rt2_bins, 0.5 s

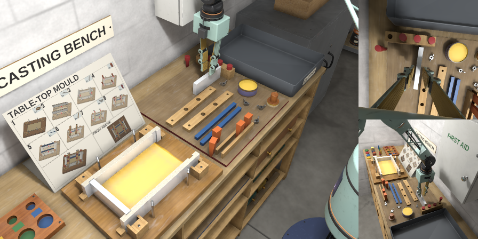R 792 -33 109, 0 0 -100, -100 3 0, 30. Camera 85 977 996, 47 -54 -70, -76 -65 0

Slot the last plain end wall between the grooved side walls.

0 128 129 110 128 128 128 211
